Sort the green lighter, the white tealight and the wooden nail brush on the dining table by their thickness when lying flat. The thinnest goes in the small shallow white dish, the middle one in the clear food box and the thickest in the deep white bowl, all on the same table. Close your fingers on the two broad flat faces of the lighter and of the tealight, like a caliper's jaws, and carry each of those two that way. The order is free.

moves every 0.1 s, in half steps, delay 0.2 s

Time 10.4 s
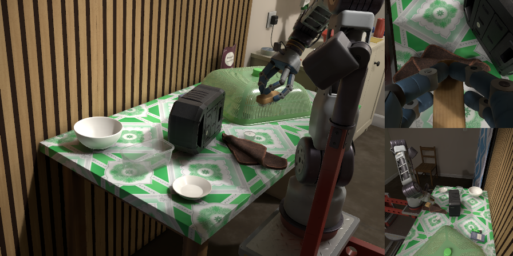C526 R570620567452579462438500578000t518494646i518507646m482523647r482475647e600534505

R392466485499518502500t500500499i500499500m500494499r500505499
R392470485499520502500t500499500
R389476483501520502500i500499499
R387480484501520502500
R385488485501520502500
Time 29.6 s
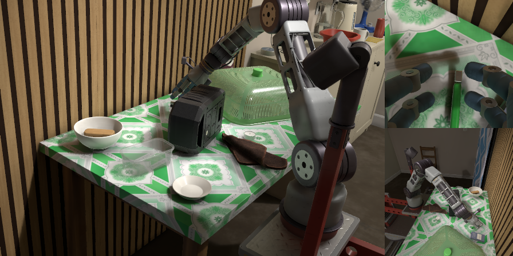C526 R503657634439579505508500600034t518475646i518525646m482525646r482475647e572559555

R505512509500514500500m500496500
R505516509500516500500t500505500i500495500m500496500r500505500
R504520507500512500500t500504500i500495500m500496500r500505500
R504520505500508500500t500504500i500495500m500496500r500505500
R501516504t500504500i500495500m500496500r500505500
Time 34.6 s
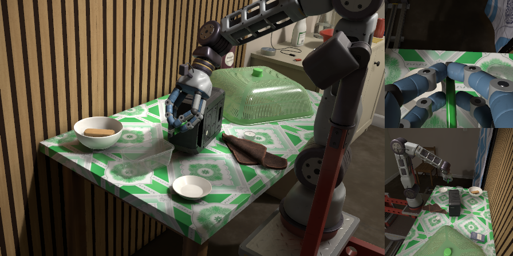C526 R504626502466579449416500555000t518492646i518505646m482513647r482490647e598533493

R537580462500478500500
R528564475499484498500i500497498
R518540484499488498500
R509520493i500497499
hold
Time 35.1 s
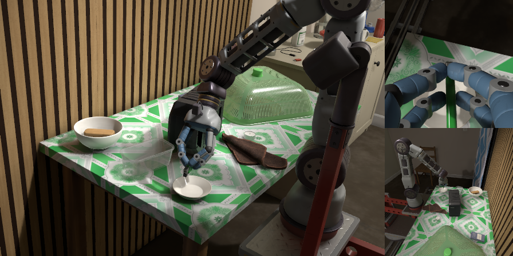C526 R513646490477579443407500537000t518492646i518505646m482513647r482490647e591534496

Ri500496499
R500500500
hold
R500508500
R501516502
R501528502501500502500
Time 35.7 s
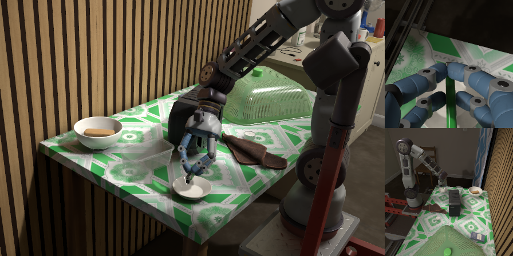C526 R514649489479579442406500534000t518493646i518506646m482513647r482490647e590534497

R501534502
R502532501
R502526501
R500516500
R500510500
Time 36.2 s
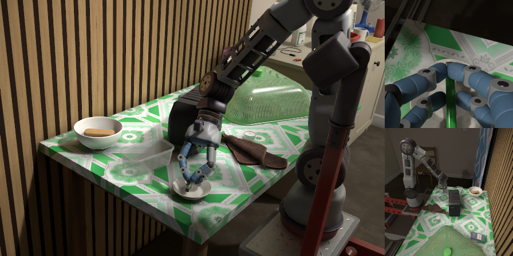C526 R515656489479579442406500534000t518493646i518506646m482513647r482490647e584535499

R500504500
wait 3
R500500500t500501500i500498499m500495498r500505498
R500502500t500495500i500505500m500500499r500499499
Rt500490500i500512500m500505499r500492499
Rt500489501i500514501m500506500r500490500
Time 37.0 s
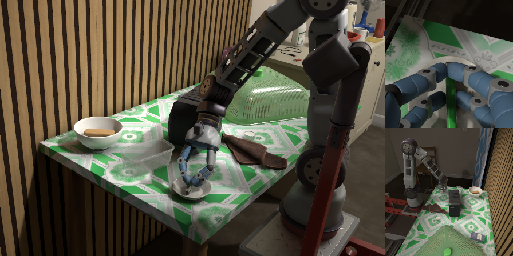C526 R515658489479579442406500534000t518492646i518506646m482513647r482490647e582535500

Rm500506500
Rm500503500
R500498500t500499500i500501500m500501500r500499500
R501490502t500496500i500504500m500503500r500496500
R502478506t500493500i500507500m500507501r500493500
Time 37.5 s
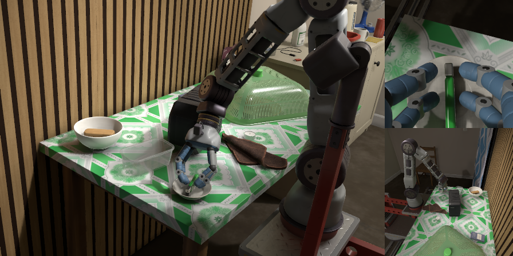C526 R515658489479579442406500534023t518481647i518519647m482520646r482481647e582535500

R504458515498502501500t500490500i500510500m500510500r500490500
R511438524497506503500t500489500i500511500m500511500r500489500
R519422536493512506500t500490500i500510500m500510500r500490500
R528416548490516509500m500507500
R536420561488520510500
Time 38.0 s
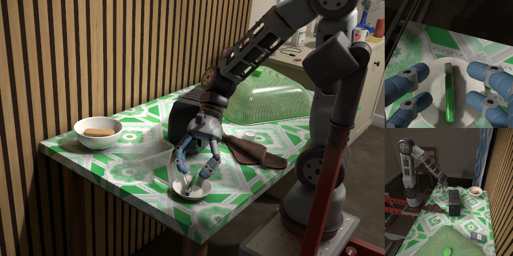C526 R516650492477578442407499536043t518470647i518529647m482529647r482471647e589534497

R540428570488520510500
R548442580488520510500
R552454587488520510500
R555468592488520510500
R556480594489520512500
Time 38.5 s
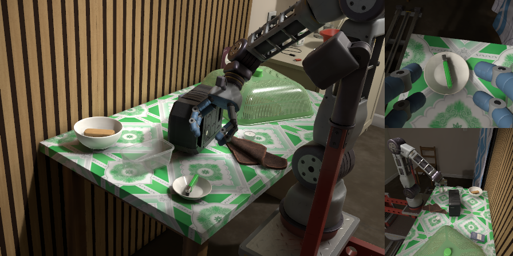C526 R525630509460570440414495551055t518464647i518535647m482536647r482465647e603533488

R559492598489522512500
R559502598488522510500
R557512600488520510500
R557520598488520510500
R559528598489520512500
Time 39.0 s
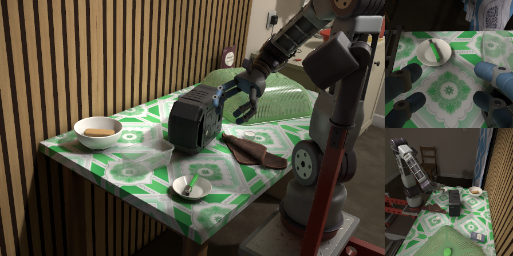C526 R540625533442559443427493568055t518464647i518535647m482536647r482465647e599533495

R558534594489520512500
R556542594488522510500
R555548591488522510500
R554556587488522510500
R550562581489520512500
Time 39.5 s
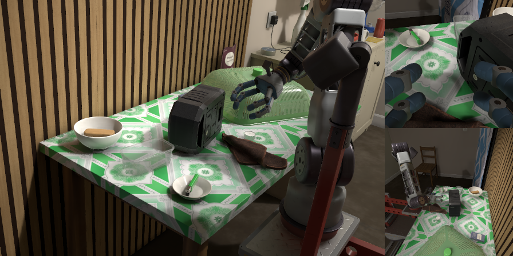C526 R555631558427546450441495581055t518464647i518535647m482536647r482465647e600537521

R545568572488520510500
R540568561490518509500
R529556544493514506500
R518540528495510505500
R508520512
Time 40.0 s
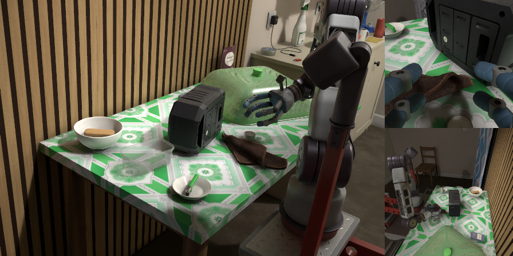C526 R568647578415533460457499590055t518464647i518535647m482536647r482465647e610550548

hold
hold
hold
hold
R496506499
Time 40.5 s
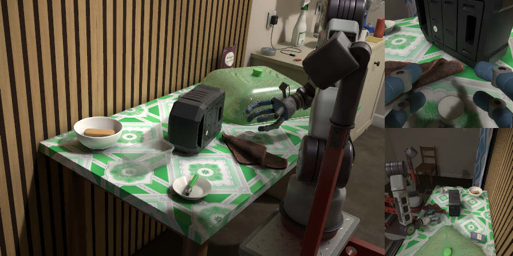C526 R570652582412530463461500592055t518464647i518535647m482536647r482465647e613554554

R491514498
R487526497499502498500
R487536497
R491538498
R496534499
R498524499
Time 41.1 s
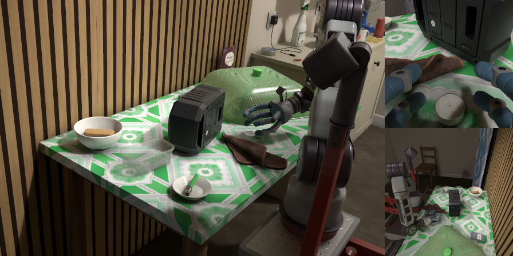C526 R568657581412531463461500592055t518464647i518535647m482536647r482465647e612556557

R498514499
R500506500
R500502500
hold
hold
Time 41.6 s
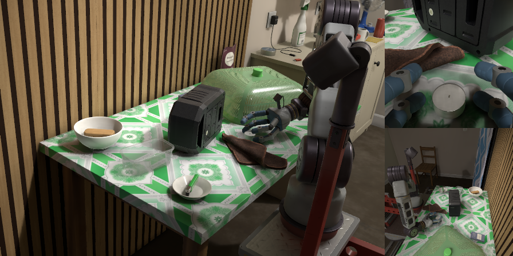C526 R567663581412531463462500592055t518464647i518535647m482536647r482465647e613560561

hold
Rt500502500i500498500m500498500r500502500
R500502500t500506500i500494500m500495500r500505500
Rt500509500i500491500m500491500r500509500
Rt500511500i500489500m500489500r500511500
Rt500506500i500494500m500495500r500506500
Rt500504500i500495500m500495500r500505500
Rt500503499i500496499m500495499r500505499
